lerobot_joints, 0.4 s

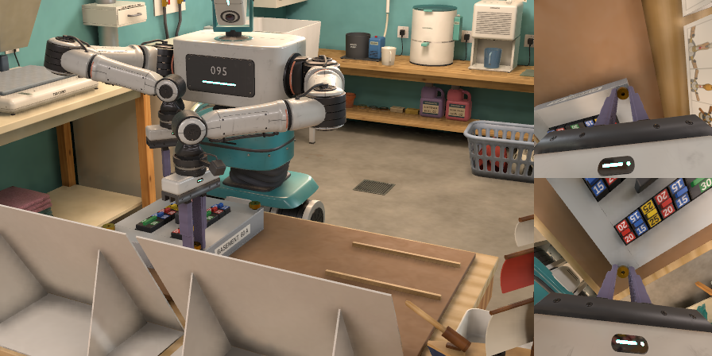R joints 102 22 -102 127 -86 77 -124, 289 -51 84, 0 0 -100, 74 -67 0, 26. L joints 91 29 -93 74 -88 88 126, 556 177 83, -1 0 -100, 99 -15 -1, 25. Torso joints 345. Base. Camera 1746 979 749, -83 -44 -34, -46 89 -1
{"right_j1.pos": 102.0, "right_j2.pos": 22.3, "right_j3.pos": -101.9, "right_j4.pos": 127.5, "right_j5.pos": -85.5, "right_j6.pos": 77.5, "right_j7.pos": -124.4, "right_grip.pos": 20, "left_j1.pos": 91.0, "left_j2.pos": 29.1, "left_j3.pos": -93.1, "left_j4.pos": 73.9, "left_j5.pos": -88.1, "left_j6.pos": 88.0, "left_j7.pos": 126.0, "left_grip.pos": 20, "t1.pos": 344.6, "forward.pos": 0.0, "left.pos": 0.0, "turn_left.pos": 0.0}

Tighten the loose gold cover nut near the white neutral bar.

{"right_j1.pos": 103.2, "right_j2.pos": 21.8, "right_j3.pos": -103.3, "right_j4.pos": 127.6, "right_j5.pos": -85.3, "right_j6.pos": 76.1, "right_j7.pos": -68.9, "right_grip.pos": 0, "left_j1.pos": 90.8, "left_j2.pos": 28.9, "left_j3.pos": -92.9, "left_j4.pos": 73.8, "left_j5.pos": -88.6, "left_j6.pos": 88.1, "left_j7.pos": 70.5, "left_grip.pos": 0, "t1.pos": 345.5, "forward.pos": 0.0, "left.pos": 0.0, "turn_left.pos": 0.0}
